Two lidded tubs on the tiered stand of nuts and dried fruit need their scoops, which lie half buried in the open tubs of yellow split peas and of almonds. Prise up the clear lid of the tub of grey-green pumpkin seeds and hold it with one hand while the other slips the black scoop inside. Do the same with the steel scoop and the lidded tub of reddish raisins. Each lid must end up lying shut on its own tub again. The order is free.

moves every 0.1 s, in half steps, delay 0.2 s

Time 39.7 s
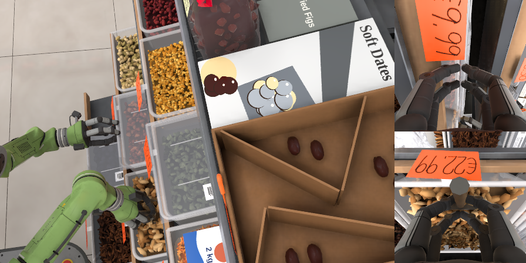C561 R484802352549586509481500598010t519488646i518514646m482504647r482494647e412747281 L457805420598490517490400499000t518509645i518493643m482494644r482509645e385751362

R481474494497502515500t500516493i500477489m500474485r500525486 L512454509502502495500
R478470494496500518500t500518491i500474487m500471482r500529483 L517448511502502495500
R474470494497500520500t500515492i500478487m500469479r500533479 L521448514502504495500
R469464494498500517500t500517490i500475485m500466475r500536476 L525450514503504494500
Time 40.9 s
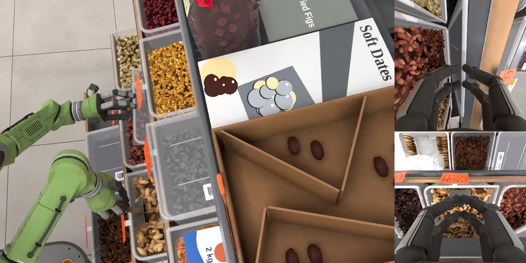C561 R466777349537593507481500598000t519493646i518507646m482506647r482494647e408740278 L473778429597480509480402496000t518510645i518495643m482496642r482511645e386747366

R501500497
L499498498
Rt499524485m500462472r500537472
hold
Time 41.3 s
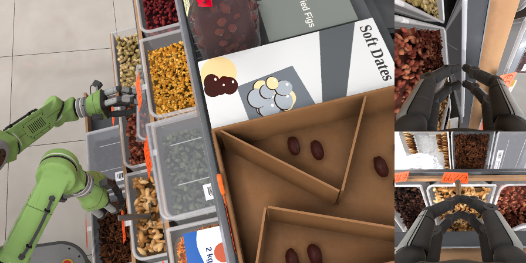C561 R465776348538592507481500598000t519496645i518505645m482505647r482496646e408740278 L473777430598480509480402496000t518510646i518495643m482496643r482511646e386746366

R509512500500500496500t500518488i500472481m500469478r500530478
R525532500501498490500t500500496i500493494m500491492r500508492
R534542500504496486500t500483500i500514500m500514499r500485499
R536546499503496485500t500480501i500521502m500521500r500479501
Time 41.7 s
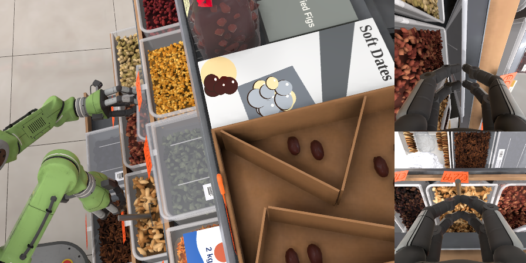C561 R468779348541591507481501598000t519494645i518505645m482505646r482495646e408741277 L474777430598480509480402496000t518510646i518495643m482496643r482511646e386746366

R535544502503496485500
R533544503504496486500t500492502i500512502m500512502r500488502
R530542502503498489500i500504501m500504501
R526540502t500501500r500499500
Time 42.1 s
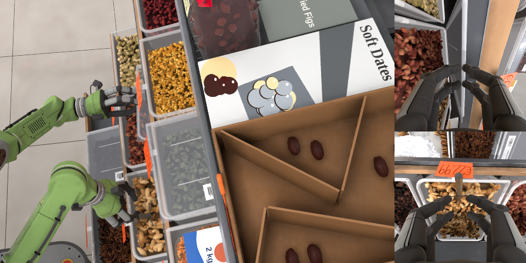C561 R475788349548587510478501598031t519476646i518523646m482523646r482477646e408745276 L474777430598480509480402496000t518510646i518495643m482496643r482511646e386746366

R523538501t500501500m500499500r500501500
R522536502t500501500i500499500
R514524501t500501500
Rm500499500
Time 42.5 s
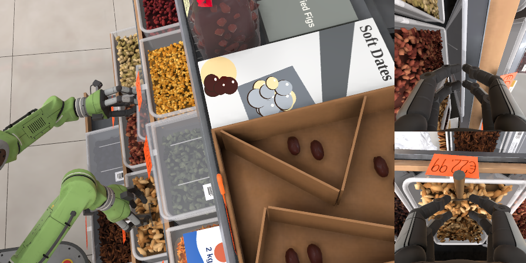C561 R481797350551585510478501598033t519476646i518525647m482525647r482475647e409747277 L474777430598480509480402496000t518510646i518495643m482496643r482511646e386746366

Rt500501500i500499500m500499500r500501500
R496500497
Rm500499500
R502504499
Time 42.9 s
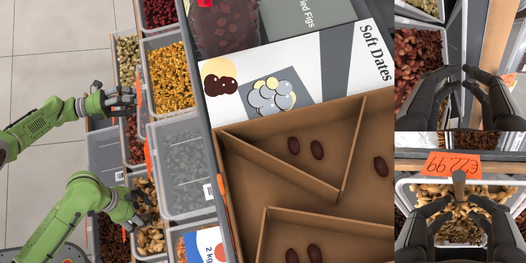C561 R482799350551585511478501598031t519477646i518524647m482524647r482476647e409748278 L474777430598480509480402496000t518510646i518495643m482496643r482511646e386746366

R507512501
R511518499
R509516500t500501500i500498500m500499500r500501500
R506510499t500505500i500494500m500495500r500505500
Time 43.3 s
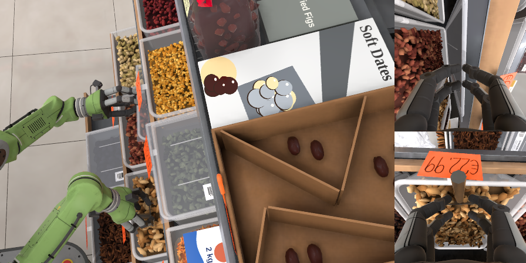C561 R484801351551585511478501598031t519477646i518523647m482523647r482477647e410748279 L474777430598480509480402496000t518510646i518495643m482496643r482511646e386746366

R502504499
Rt500505500i500494500m500495500r500505500 Lt500495498i500510495m500508496r500488495
Rt500505500i500494500m500495500r500505500
Rt500504500i500494500m500495500r500505500
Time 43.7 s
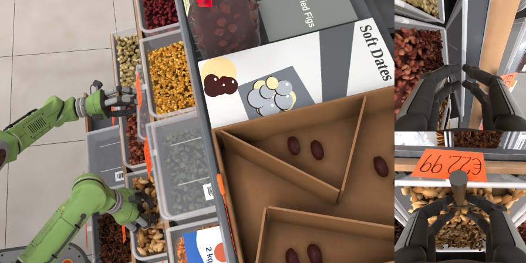C561 R485803351551585511478501598021t519481646i518519647m482519647r482481647e411748279 L474777430598480509480402496000t518510646i518495643m482496643r482511646e386746366

R499498498t500505500i500494500m500495500r500505500
Rt500499500i500499499m500495500r500505500
Rm500495500r500505500
Rm500495500r500505500
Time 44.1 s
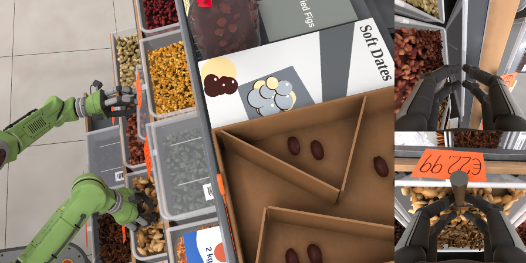C561 R485803351551585511478501598015t519484647i518515648m482513647r482487647e411748279 L474777430598480509480402496000t518511646i518495642m482496643r482511646e386746366

Rm500495500r500505500
Rt500501500m500495500r500505500
Rm500495500r500505500
Rt500509497i500488496m500489495r500510495
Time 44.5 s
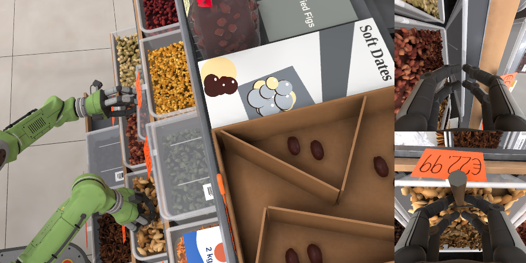C561 R485803351551585511478501598017t519483647i518515647m482508647r482492647e411748279 L474777430598480509480402496000t518511646i518495642m482496643r482511646e386746366

Rt500519491i500474487m500476485r500524485
R499496498t500527485i500462477m500465474r500535474
R495490496499500503500i500463477
R488484495498500505500t500526486i500463477m500466475r500534475
R484480495498500508500r500534476
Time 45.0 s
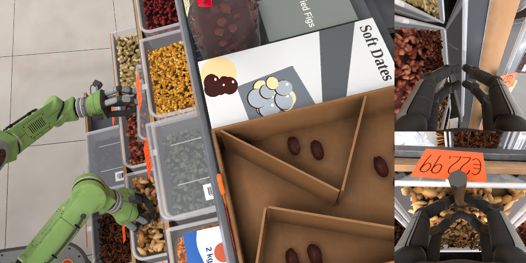C561 R485803351551585511478501598011t519486646i518513646m482505645r482495645e411748279 L474777430598480509480402496000t518511646i518495642m482496643r482511646e386746366

R484478495497500511500
R484476495498500513500
R481474494497500515500
R477470494496500518500
